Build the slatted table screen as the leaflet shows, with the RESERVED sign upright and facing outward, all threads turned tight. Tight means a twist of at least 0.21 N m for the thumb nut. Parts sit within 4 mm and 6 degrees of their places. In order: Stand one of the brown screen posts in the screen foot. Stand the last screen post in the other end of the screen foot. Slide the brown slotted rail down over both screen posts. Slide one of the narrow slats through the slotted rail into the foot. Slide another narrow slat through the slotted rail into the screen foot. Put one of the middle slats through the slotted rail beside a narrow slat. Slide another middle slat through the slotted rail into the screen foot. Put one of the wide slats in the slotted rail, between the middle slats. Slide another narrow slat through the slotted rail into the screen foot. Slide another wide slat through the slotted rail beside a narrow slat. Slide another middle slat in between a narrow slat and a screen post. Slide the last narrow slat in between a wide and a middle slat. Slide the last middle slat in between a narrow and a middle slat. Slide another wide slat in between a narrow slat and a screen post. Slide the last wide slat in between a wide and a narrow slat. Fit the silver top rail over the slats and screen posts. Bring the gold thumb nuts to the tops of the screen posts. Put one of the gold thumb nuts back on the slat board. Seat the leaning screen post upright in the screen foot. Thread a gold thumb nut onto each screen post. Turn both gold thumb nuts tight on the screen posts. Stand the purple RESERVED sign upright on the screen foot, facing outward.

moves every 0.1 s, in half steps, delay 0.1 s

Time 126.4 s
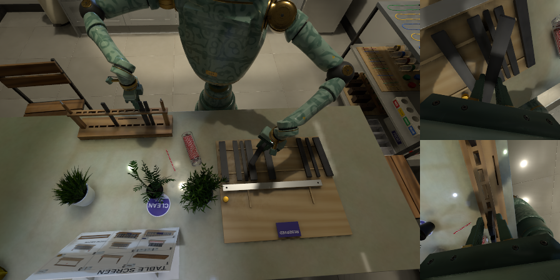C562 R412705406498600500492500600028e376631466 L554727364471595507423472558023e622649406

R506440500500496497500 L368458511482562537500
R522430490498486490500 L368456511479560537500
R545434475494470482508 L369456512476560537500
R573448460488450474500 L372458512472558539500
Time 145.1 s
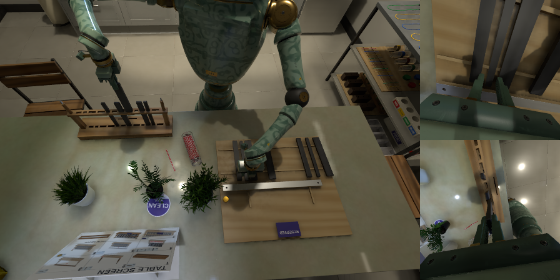C562 R398677405497600501493499600009e374613473 L541745336500600500600500507027e584668390

R499570502 L500462500
R499568502 L500472500
R502566501e501520493 L502486501
R502552501 L502494501
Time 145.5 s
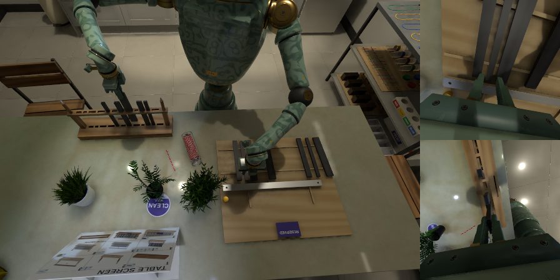C562 R398692406497600501493499600009e374620472 L541739336500600500600500507027e587666390

R500538500499500502500
R500530500
R500522500
R500516503
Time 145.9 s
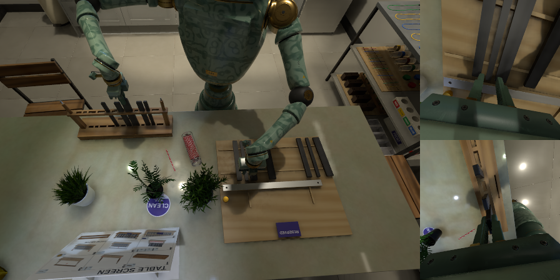C562 R398700406497600500493499600009e374623470 L541738336500600500600500507027e587665390

R500508503
hold
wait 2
R500502500
R500508500 L500500500500500500492
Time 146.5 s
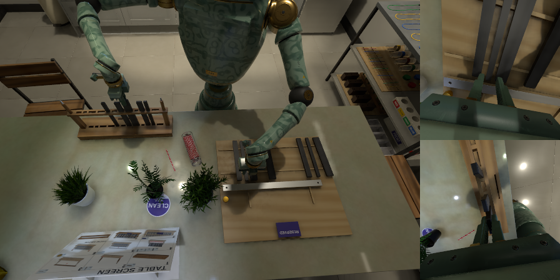C562 R398702406497600500493500600009e374624470 L541738336500600500600500507027e587665390

R502514501
R500518503
R499518502
R500514500500500500519
